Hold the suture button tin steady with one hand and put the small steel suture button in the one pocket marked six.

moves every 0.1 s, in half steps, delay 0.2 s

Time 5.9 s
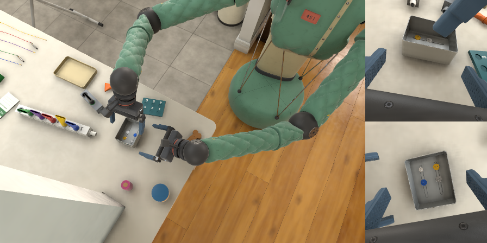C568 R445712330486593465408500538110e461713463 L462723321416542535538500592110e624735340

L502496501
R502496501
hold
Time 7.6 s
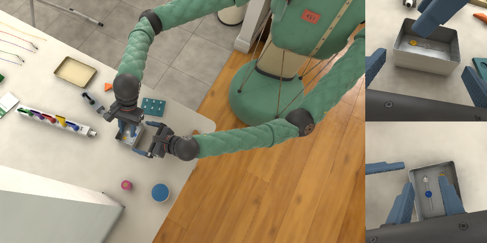C568 R444718324484589457408502538029e463717464 L454727326416542535538500592110e619731343

R501504494
R503500499498500499500
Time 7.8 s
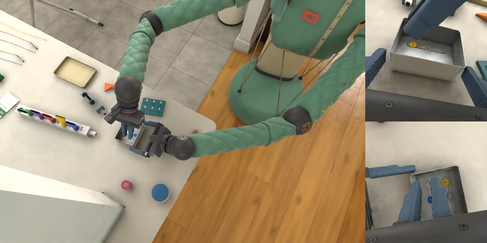C568 R444720322483587455408502538015e463718464 L451729327416542535538500592110e617730344

hold
hold
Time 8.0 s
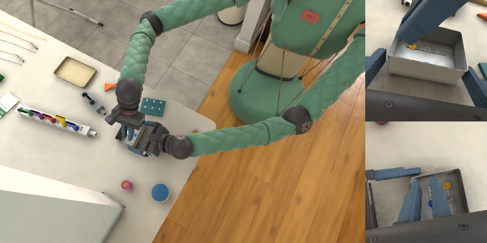C568 R444721321482587454408502538015e463719464 L450730328416542535538500592110e616728344

hold
L502496501
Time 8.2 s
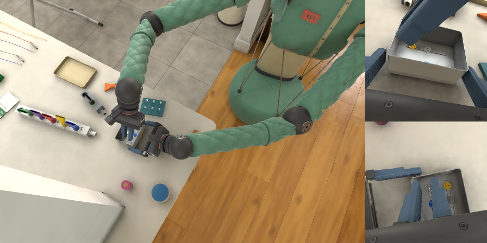C568 R444721321483587453408502538015e463719464 L450730328416542535538500592110e616728344

R502498501 L502496501500500500486
R502504501 L503494504
R504512502
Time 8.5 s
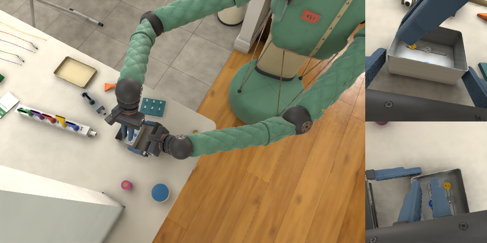C568 R444721321483587453408502538015e463719464 L450730328416542535538500592110e616728344

R504518502
R504522500
